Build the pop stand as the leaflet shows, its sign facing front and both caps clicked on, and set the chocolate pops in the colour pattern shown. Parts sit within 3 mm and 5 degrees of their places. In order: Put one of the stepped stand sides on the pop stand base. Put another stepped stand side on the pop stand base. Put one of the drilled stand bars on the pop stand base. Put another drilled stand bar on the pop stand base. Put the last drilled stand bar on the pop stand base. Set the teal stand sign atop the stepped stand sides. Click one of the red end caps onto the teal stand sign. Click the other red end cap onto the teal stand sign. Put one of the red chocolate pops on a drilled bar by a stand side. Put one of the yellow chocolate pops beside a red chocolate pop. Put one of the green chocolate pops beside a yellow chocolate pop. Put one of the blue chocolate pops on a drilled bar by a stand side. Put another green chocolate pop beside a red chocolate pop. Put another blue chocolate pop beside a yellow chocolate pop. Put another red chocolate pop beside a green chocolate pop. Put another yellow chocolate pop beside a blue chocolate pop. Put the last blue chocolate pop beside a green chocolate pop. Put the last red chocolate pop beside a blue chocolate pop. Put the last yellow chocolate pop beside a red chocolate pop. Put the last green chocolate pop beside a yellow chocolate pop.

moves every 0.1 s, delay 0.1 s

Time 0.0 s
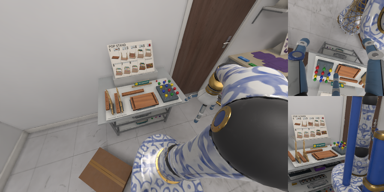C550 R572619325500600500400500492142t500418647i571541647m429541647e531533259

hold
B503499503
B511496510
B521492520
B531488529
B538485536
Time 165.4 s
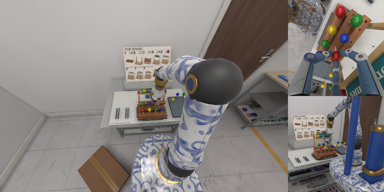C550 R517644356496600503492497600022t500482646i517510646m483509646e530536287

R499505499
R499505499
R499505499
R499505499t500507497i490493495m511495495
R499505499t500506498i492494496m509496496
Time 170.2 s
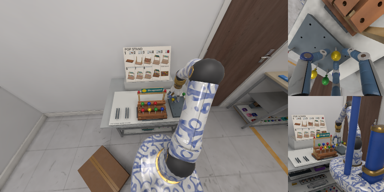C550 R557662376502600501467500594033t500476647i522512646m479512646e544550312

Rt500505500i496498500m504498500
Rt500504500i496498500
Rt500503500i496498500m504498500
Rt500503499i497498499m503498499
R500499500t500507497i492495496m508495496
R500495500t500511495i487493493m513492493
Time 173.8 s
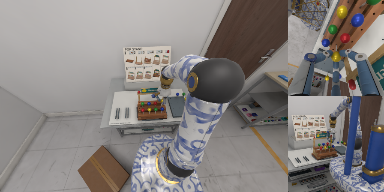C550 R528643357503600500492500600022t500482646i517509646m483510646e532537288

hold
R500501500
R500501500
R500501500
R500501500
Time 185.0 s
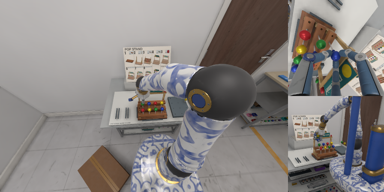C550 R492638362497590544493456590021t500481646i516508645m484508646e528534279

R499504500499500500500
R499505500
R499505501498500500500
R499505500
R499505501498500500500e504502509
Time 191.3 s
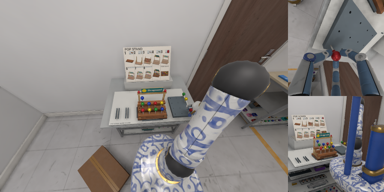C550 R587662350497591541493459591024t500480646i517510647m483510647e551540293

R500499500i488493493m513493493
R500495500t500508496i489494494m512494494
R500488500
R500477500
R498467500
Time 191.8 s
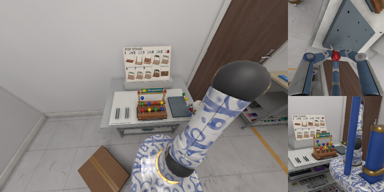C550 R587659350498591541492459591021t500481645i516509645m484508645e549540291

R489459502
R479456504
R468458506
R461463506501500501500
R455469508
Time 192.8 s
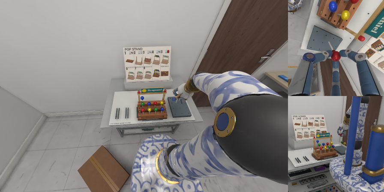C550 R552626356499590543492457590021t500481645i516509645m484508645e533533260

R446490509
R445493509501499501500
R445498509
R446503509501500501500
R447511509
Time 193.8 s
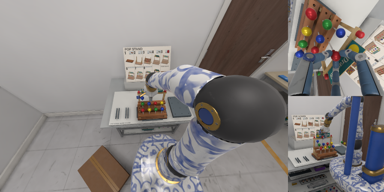C550 R504633363498589545492455589021t500481645i516509645m484508645e528533269

R500508499
hold
hold
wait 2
R501501501
R501503501
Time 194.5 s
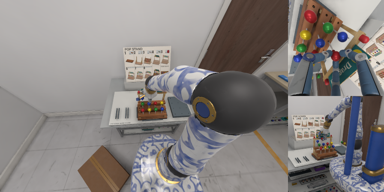C550 R504636363497589545492455589021t500481645i516509645m484508645e528533272

R501504501500500501500
R501503500
R501502500
R500502500
hold
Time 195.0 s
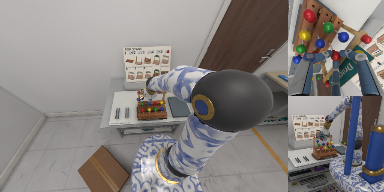C550 R504638363497589545493455589021t500481645i516509645m484508645e528533274

R500501500
Rt500508497i490493495m511494495
R500501500
R500502499
R499504500499500500500
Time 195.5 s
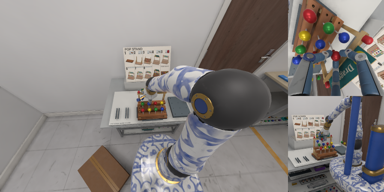C550 R504638363497589545493455589021t500481645i517509646m484508646e529533274

R499505500498500499500
R499505501
R499505500498500500500
R499505501
R500504501
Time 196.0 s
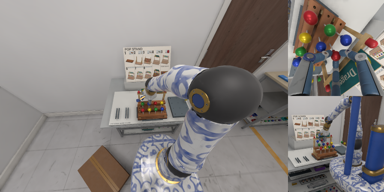C550 R504641363497590543492457590021t500481646i517509646m484508646e528534277

hold
R500500500
R500500500
hold
hold
hold
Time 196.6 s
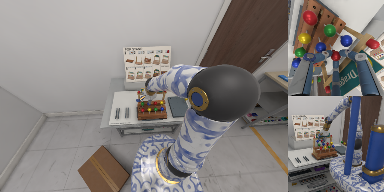C550 R504642363497590543492457590021t500481645i517509646m484509646e528534278

hold
Rt500506497i492496496m507495496
Rt500502499i498499499m502499499
Rt500499500i501500500m499500500
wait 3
Rt500498500i502501500m498501500
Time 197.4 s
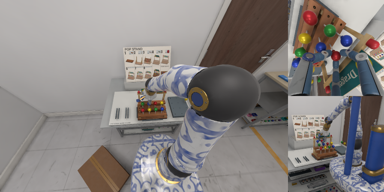C550 R504642363497590543492457590025t500480646i518509646m483509646e528534278

R500499499t500497500
hold
Rt500499500i501501500m498501500
R500498499m498501500
R500494497t500499501i501501501m498501501
R501486494m499501501
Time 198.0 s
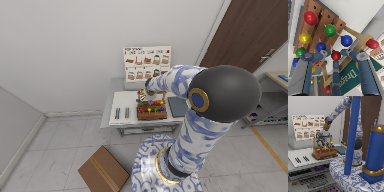C550 R504641363497590542492457590030t500477646i520511646m480511646e528534277

R502477490
R511475489i500501500
R525479491
R539487496
R549494500
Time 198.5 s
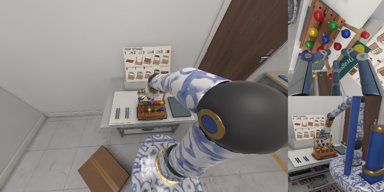C550 R509631359497590543492457590032t500476647i521512647m479512647e529533265

R554501504499501500500
R555505506
R553509507499500500500
R554511507
R553513508
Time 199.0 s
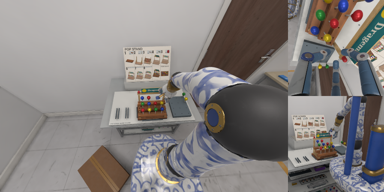C550 R535632361496591542493458591032t500476647i521512647m479512647e531533266

R552514509
R551516510
R551518510499501500500
R550520511
R549522512
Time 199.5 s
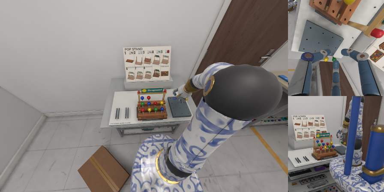C550 R562640366496591541494459591032t500476647i521512647m479512647e538535280

R545526513
R541530515
R530531516
R516531515
R505526512
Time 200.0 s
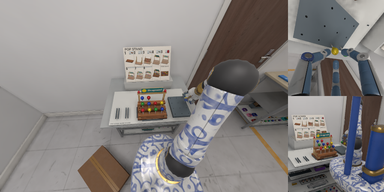C550 R584654373495592540494460591032t500476647i521512647m479512647e551543298

R500517508
R499508504
R499503502
hold
R499500500
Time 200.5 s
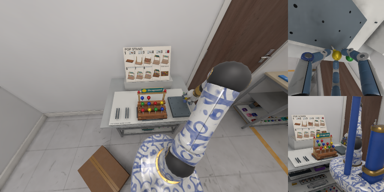C550 R585662377496591541494459591032t500476647i521512647m479512647e556547304

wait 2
Rt500501500i499499500m501500500
R499500500t500505500i496497500m505497500
R498500501
Rt500505500i495497500m505497500
Rt500502499i496498498m504498498
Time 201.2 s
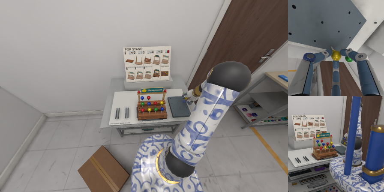C550 R585662377496591541494459591025t500480647i518510647m482510647e555547304

Rt500505497i491495495m509495495
Rt500509495i487493492m513493492
hold
R500499500t500506498i492496497m508496497
R500495500
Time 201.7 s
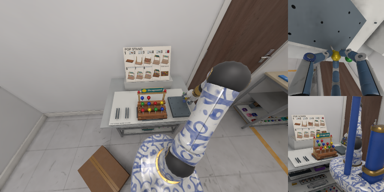C550 R585662377496591541494459591021t500481646i517509646m484509646e555547304

R500489500
R500481499i492496496m508496496
R499475498
R494475491
R488476484
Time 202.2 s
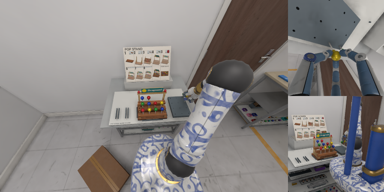C550 R584654377496591541494459591022t500481646i517509646m484509646e552545301

R478474479
R469470478t500507497i491495496m509495496
R462468479500499500500t500508496i489494495m511494495
R458468481t500509496i488493494m512493494
R457470484501500500500
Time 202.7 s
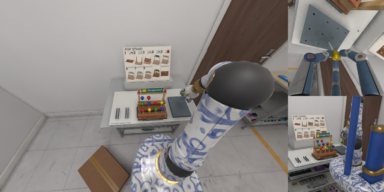C550 R570639366497591542493458591021t500482646i517509646m484509646e541536284

R455471486
R453472488
R451474489500499501500
R450477491
R448480493
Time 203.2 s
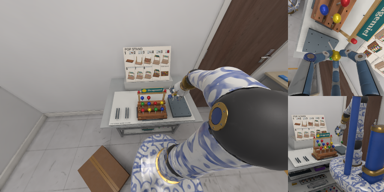C550 R546625359497590543493457590021t500482646i517509646m484509646e532533263

R446487497501500500500
R446495500
R452510506
R461523511
R475532514
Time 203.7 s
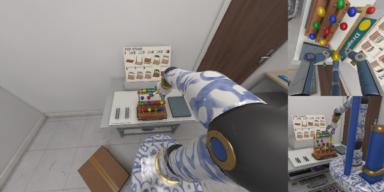C550 R521623359498590544493456590021t500482646i517509646m484509646e529533257

R488531512
R496525508501500501500
R500517505
R501508502
R501503501
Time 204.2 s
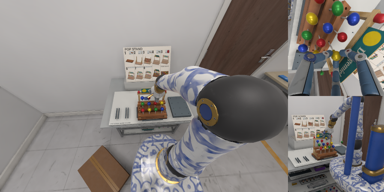C550 R516636363497590544494456589021t500482646i517509646m484509646e530533270

hold
hold
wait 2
R501501501501500501500
R501502502501500502500
R501503501
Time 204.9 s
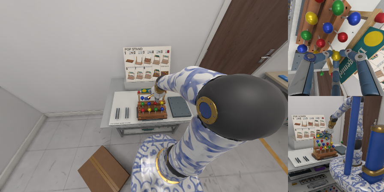C550 R516636364496589545494455589021t500482646i517509646m484509646e530533270

hold
R500502500
R500502500
R500502500
R500501500
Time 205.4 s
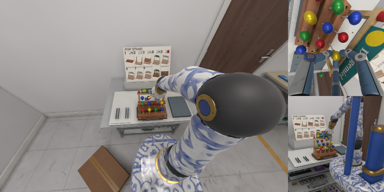C550 R516638364495589545494455589021t500482646i517509646m484509646e530533271

R500501500
R500501500
R500501500
R500502500
R499504500
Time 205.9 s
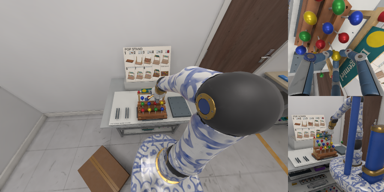C550 R516638364495589545494455589021t500482646i517509646m484509646e530533272

R499505500499500500500
R499505500498500500500
R499505501498500500500
R499505501498500500500
R500504501
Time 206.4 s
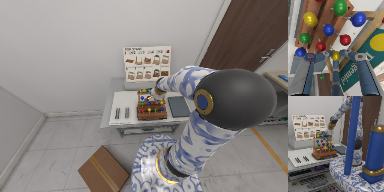C550 R516641364495590543494456590021t500482646i517509646m484509646e530533275

R500502500
R500500500
hold
R500500500
hold
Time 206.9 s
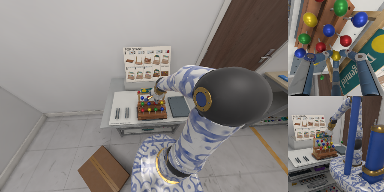C550 R516641364495590542494457590021t500482646i517509646m484509646e530534276

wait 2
Rt500507497i492494496m509495496
Rt500502499i497498499m503498499
Rt500499500i500501500m499500500
Rt500499500i501501500m499501500
Rt500499500m499500500
hold
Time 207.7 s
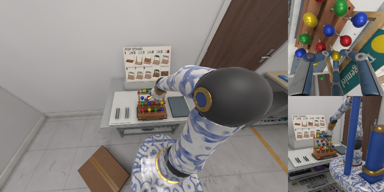C550 R516641364495590542494457590025t500480646i518510646m483510646e530533276

hold
Rt500497500i502501500m498501500
Ri503501500m497501500
R500499499t500498500
Rt500499500i501501500m498501500
R500497499t500499500m499501500
R501494497i500501500m499501500
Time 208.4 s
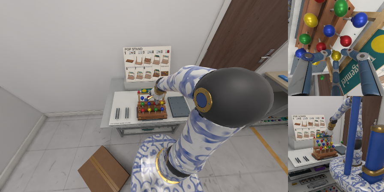C550 R516641364495590542494457590031t500477646i521511646m480511646e530533275

R502485493
R503474488
R511468488
R524469492t500499500
R538478500
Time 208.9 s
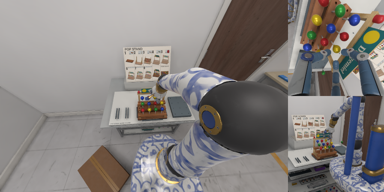C550 R518632360495590543494457590032t500476646i521512646m479512646e529533265

R548490508499499499500
R554502514
R554509519
R552514520
R551518521
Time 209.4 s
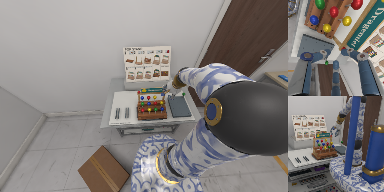C550 R541628364495591542493458590033t500475646i521512646m479512646e532533268

R549521522500501498500
R548523523
R546525523500500499500
R544528524500500499500
R541531525
